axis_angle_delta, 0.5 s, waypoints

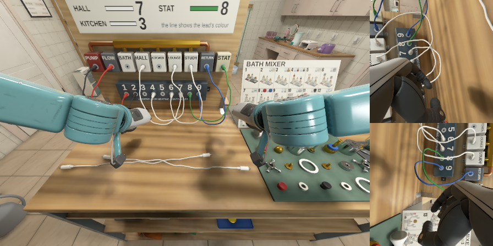R 505 -214 145, 40 -57 -72, 85 53 5, 12, tips 17 28 107, 17 66 108, 6 44 74. L 514 179 120, 43 53 -73, -74 67 4, 12, tips 18 -28 106, 18 -66 108, 6 -44 74. Base. Head 0 41. Camera 198 0 413, 75 0 -66, 0 -100 0

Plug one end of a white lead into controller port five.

right position: -7.9 0.2 -8.6; rotation: -0.05 0.03 -1.00 30.4; thumb: 0.0 0.0 0.0; index: 0.0 0.0 0.0; middle: 0.0 0.0 0.0
left position: -4.3 10.9 -6.3; rotation: 0.05 -0.03 1.00 30.1; gripper: 1.2; thumb: 0.0 0.0 0.0; index: 0.0 0.0 0.0; middle: 0.0 0.0 0.0
base: 0.0 0.0 0.0
